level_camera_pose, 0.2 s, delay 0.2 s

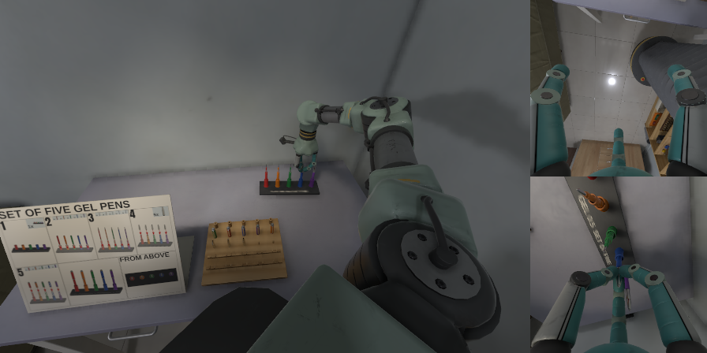R 155 554 661, 0 100 0, 74 0 68, 3, tips 0 -9 146, 9 4 146, -8 5 146. L -426 298 -37, -1 100 0, 71 1 70, 142, tips 0 82 147, 71 -41 147, -71 -41 147. Base. Head -45 42. Camera 668, 0 67 74, 100 0 0
R539638415500600500574500568003t500500500i500500500m500500500 L393575241499600500571501570142t500500500i500500500m500500500 B500500500 E500500

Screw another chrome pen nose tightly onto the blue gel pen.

R540639416500600500574500568016t500519488i473489481m524483481
